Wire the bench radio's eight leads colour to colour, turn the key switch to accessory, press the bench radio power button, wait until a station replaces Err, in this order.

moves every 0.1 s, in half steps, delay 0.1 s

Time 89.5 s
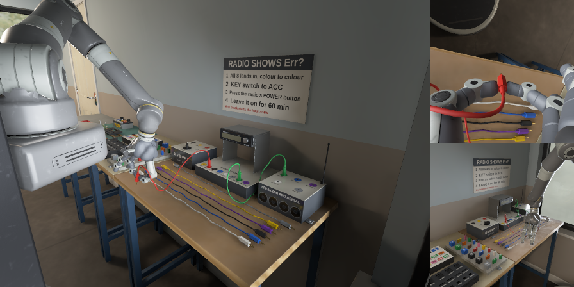C517 R427598464475597506419476553008t500482657i530603672m500514660r470602673e381458453

R564404529507498490500i500496502r500498501e503448467
R568404532506496489500t500504499i500495502m500494497r500496502e506452469
R572410538507496488500t500505498i500495503m500492496r500495502e508462473
R574424552507498488500i500496502m500491496r500495502e513478487
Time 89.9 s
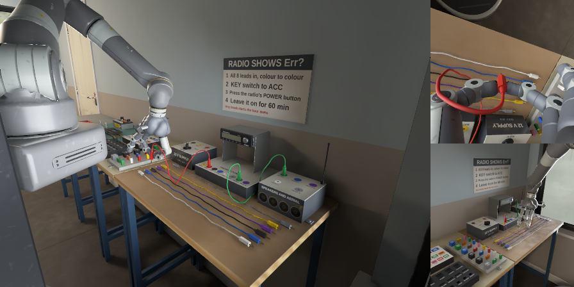C517 R442576471482598511416479550007t500483657i530599674m500513660r470599674e381446445

R575440563507498488500t500505498m500491495e519496505
R580452576508498486500i500498501e526508515
R572466570509498489500m500491496r500499501e527514518
R541482539505498494500i500499500e516510512
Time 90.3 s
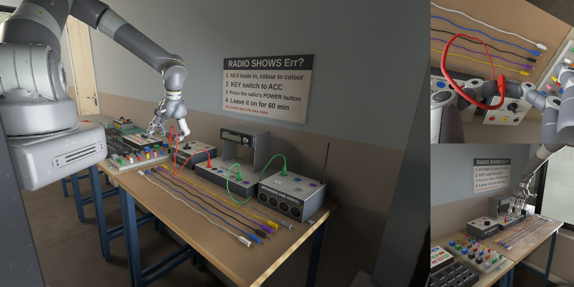C517 R459564486491598517414484548006t500483657i530596676m500513660r470596676e385444445

R511496511
Ri500499500m500492496r500499500
Rt500503499m500495497
Rt500502499i500503499m500496498r500503499
